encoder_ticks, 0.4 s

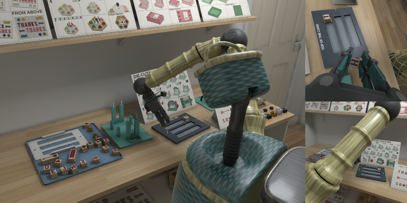R joints 144 38 21 110 -61 -86 -11, 611 -414 117, -36 -38 -85, -74 67 1, 26. Torso joints 530. Camera -225 672 914, 58 -68 -45, -75 -66 3
3681,2483,2283,3297,1348,1066,1927,26,530

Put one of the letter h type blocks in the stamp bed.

3738,2559,2218,3309,1188,1079,1737,0,529
